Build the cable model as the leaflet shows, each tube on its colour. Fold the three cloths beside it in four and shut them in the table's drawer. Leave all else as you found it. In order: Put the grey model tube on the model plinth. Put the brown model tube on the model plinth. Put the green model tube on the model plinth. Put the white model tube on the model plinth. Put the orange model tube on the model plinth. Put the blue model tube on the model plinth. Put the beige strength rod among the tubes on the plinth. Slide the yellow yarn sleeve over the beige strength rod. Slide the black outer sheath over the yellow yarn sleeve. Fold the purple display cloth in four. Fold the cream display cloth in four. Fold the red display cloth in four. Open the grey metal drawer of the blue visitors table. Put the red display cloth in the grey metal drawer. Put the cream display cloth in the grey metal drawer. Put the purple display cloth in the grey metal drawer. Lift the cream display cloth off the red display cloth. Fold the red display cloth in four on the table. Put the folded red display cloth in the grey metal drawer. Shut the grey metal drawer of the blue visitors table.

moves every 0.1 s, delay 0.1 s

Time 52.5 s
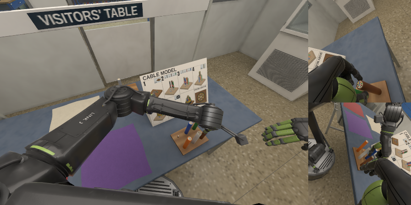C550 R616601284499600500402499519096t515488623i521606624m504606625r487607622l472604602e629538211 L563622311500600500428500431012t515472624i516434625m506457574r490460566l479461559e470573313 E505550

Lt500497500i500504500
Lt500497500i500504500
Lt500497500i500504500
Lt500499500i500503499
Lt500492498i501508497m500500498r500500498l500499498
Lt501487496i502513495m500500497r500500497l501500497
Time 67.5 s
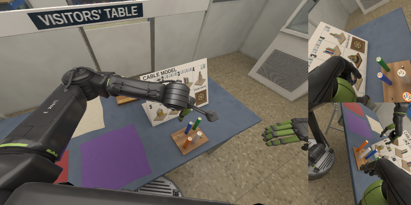C550 R616601284499600500402499519096t515488623i521606624m504606625r487607622l472604602e629538211 L539605320500600499438499422025t515481624i515425626m506457574r490460566l479461560e447560320 E505550

L544504511501503499500e540501496
L538506509501503499500e536504494
L527511507501502499500e524505495
L514518504
L505519502
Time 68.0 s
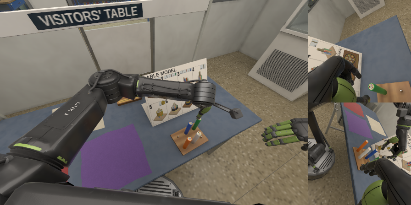C550 R616601284499600500402499519096t515488623i521606624m504606625r487607622l472604602e628538211 L556610324500600499435499424025t515481624i515425626m506457574r490460566l479461560e462562317 E505550

L500515500
L498509499
hold
L499500500500501500500
hold
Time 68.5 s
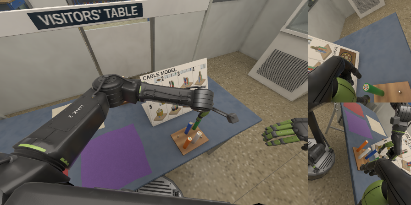C550 R616601284499600500402499519096t515488623i521606624m504606625r487607622l472604602e629538211 L557615324500600500434500425025t515481624i515425626m506457574r490460566l479461560e463565317 E505550

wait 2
L499500499
L499502498t500499500i500502500
L499505498t500495499i500506499m500500499r500500499l500500499
L498507498501500500500t500499500i500501500m499500500r500499500l500499500
L498508499t500495499i500505499m500500499r500500499l500500499
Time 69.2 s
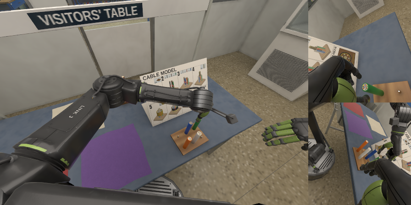C550 R616601284499600500402499519096t515488623i521606624m504606625r487607622l472604602e629538211 L557617324500600500434500425021t515479624i515429625m506457574r490460566l479461559e463566316 E505550

L499508499t500502500i500499500m500500501r500500501l500500501
L499507499t500497500i500504499m501500500r500500499l500500499
L499506499t500502501i500499501m500500501r500500501l500500501e503510497
L499504499t500497500i500503500m500500499r500500499l500500499
L499503499t500500501i500498500m499500500r500500501l500500501
